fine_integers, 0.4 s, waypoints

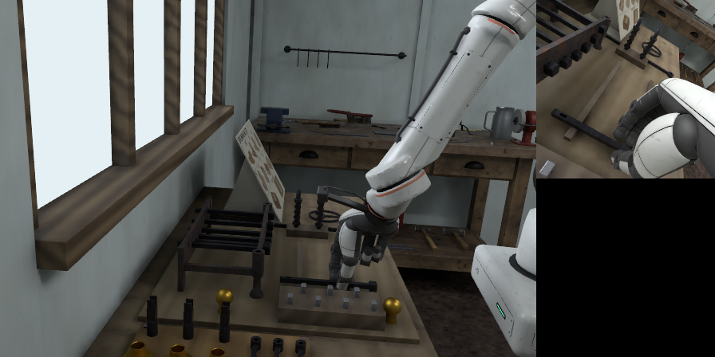R 453 -23 38, 14 1 -99, 10 -99 0, 15, tips 21 48 177, 34 85 178, 9 85 178, -14 57 94, -30 55 85. Base. Camera 476 891 481, 15 -96 -26, -98 -16 5
45270,-2322,3849,-31220,-1640,-2199,1495,2116,4844,17705,3362,8477,17779,915,8460,17834,-1423,5703,9368,-3023,5534,8487,0,0,0

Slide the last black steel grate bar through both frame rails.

45244,-2312,3966,-31234,-1646,-2124,412,2117,5474,17648,3362,8058,17781,915,7860,17734,-1436,5771,9344,-3044,5541,8505,-36,-8,0
